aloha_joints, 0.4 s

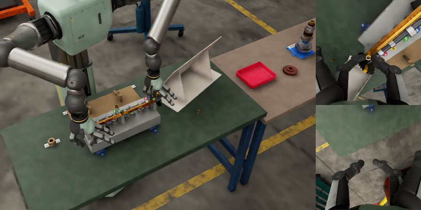R joints 127 46 -131 88 -77 25 71, 576 -375 320, 1 1 -100, 58 81 1, 20, tips 0 -19 145, 23 103 129, 0 18 147, -23 103 129. L joints 114 17 -131 112 -51 10 -153, 471 98 166, 0 -1 -100, -89 -45 0, 10, tips 0 14 145, 23 -103 128, 0 -14 145, -23 -103 128. Torso joints 856. Base. Camera 1395 -801 1438, -49 49 -72, 71 70 0
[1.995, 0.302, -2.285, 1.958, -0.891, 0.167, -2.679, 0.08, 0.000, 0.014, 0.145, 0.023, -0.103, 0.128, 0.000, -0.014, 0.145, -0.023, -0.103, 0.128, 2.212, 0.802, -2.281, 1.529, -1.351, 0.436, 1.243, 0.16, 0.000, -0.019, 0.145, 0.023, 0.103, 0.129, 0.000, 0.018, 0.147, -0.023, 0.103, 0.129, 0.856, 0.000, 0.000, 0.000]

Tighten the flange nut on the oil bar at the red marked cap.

[1.928, 0.350, -2.192, 1.947, -0.993, 0.131, -2.038, 0.10, 0.000, 0.016, 0.146, 0.023, -0.103, 0.129, 0.000, -0.015, 0.145, -0.023, -0.103, 0.128, 2.212, 0.802, -2.282, 1.528, -1.351, 0.436, 1.243, 0.16, 0.000, -0.019, 0.144, 0.023, 0.103, 0.129, 0.000, 0.019, 0.147, -0.023, 0.103, 0.129, 0.856, 0.000, 0.000, 0.000]
